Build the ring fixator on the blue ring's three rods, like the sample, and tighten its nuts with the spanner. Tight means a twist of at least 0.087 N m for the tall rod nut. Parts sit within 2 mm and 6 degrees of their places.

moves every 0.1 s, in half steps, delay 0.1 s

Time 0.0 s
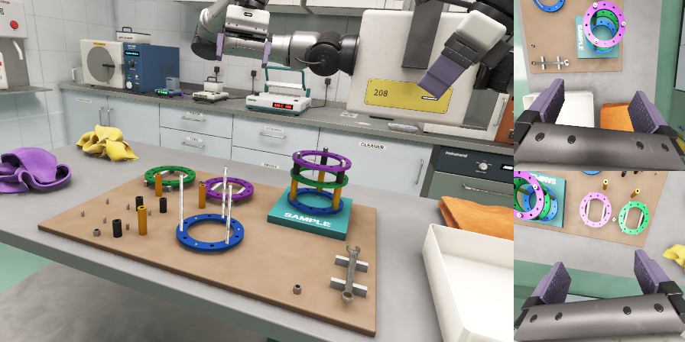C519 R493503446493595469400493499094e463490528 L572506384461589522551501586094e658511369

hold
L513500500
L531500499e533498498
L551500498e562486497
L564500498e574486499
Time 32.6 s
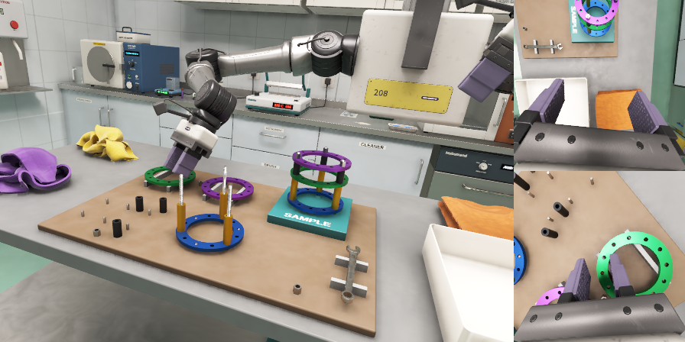C519 R461564418459584464435500576031e461511513 L588507384461589522551501586094e675509369

R500512500
R500522500500502500500
R501522502
R500516500
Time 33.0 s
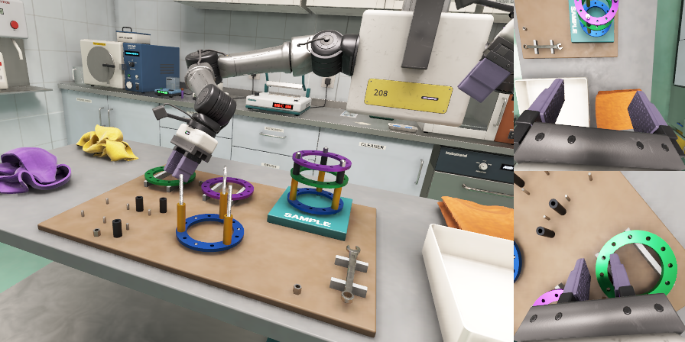C519 R461567418458584465436500577031e462513513 L588507384461589522551501586094e675509369

R500508500
hold
hold
R500500500500500500468
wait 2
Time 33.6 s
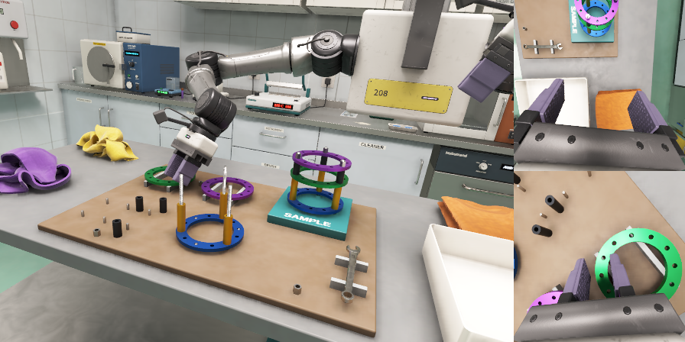C519 R461568418458584465436500577031e462513513 L588507384461589522551501586094e675509369

hold
hold
hold
R500496500
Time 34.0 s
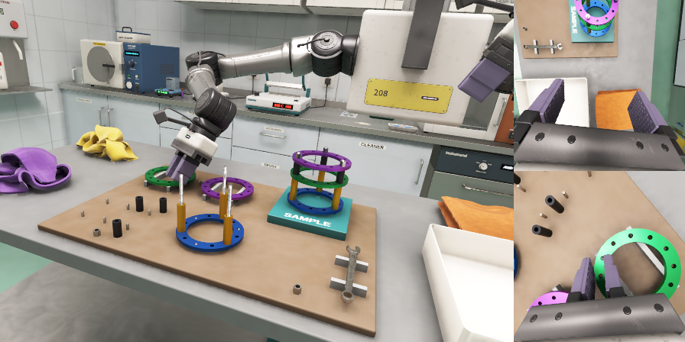C519 R461568418458584465436500577016e462513513 L588507384461589522551501586094e675509369

R504482495
R509464486
R522454464e498508467
R536450443e501520441
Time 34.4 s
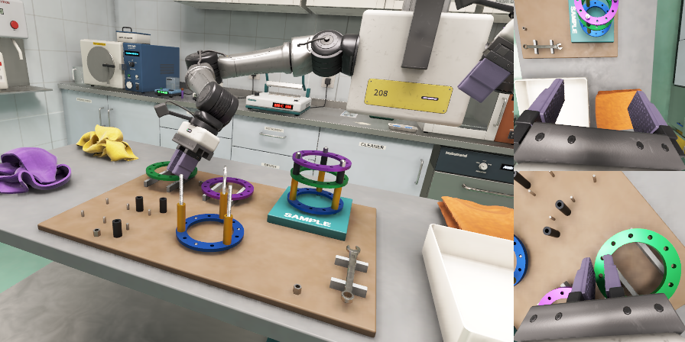C519 R463562415458584465436500577016e461513510 L588507384461589522551501586094e675509369

R546446428e504528421
R550444424
R551442426
R550442424
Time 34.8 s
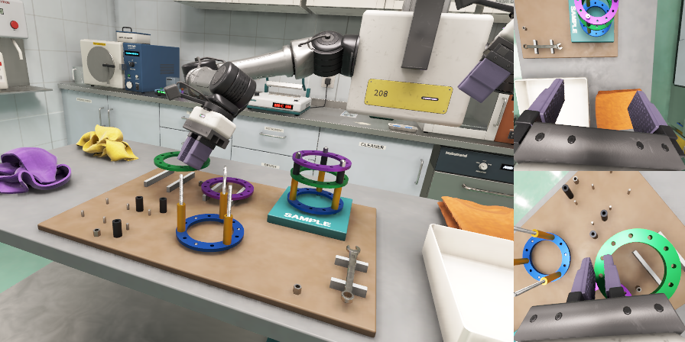C519 R474550399458584465436500577016e463519491 L588507384461589522551501586094e675509369

R549442425
R550442424
R550442424
R550444427
